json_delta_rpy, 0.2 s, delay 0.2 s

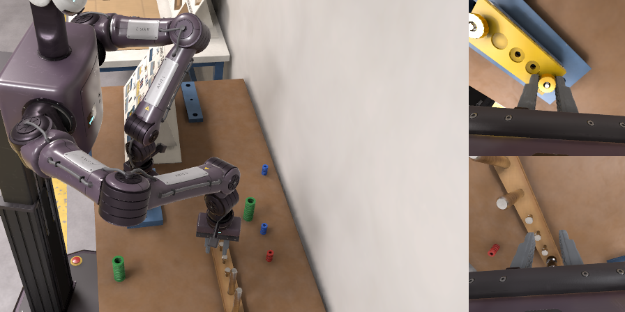R 500 -213 152, 0 0 -100, -100 0 0, 34. L 255 2 79, 0 0 -100, 80 -60 0, 23. Base. Camera 515 -1118 1401, 0 71 -70, 99 8 8

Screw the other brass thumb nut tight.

{"left": {"rotation": {"roll": 0.0, "pitch": 0.0, "yaw": -22.1}, "grip": 0.00}}
